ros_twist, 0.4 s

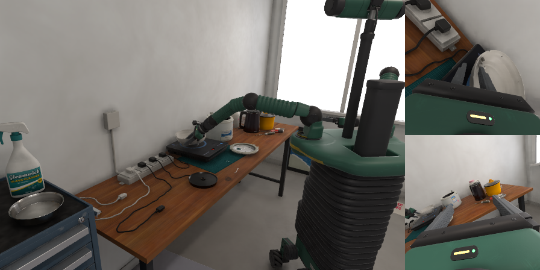R 490 -134 255, 80 60 -8, 58 -80 -15, 110. L 473 819 111, 40 62 -67, 91 -18 37, 34. Base. Camera -1209 893 748, 94 -10 -33, -10 -99 2

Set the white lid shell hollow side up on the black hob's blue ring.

right_twist: {linear: {x: 0.000, y: 0.000, z: 0.000}, angular: {x: 0.00, y: 0.00, z: 0.00}}
right_gripper: {position: 0.110}
left_twist: {linear: {x: -0.045, y: -0.015, z: 0.137}, angular: {x: 0.00, y: 0.00, z: 0.00}}
left_gripper: {position: 0.034}
cmd_vel: {linear: {x: 0.000, y: 0.000}, angular: {z: 0.000}}
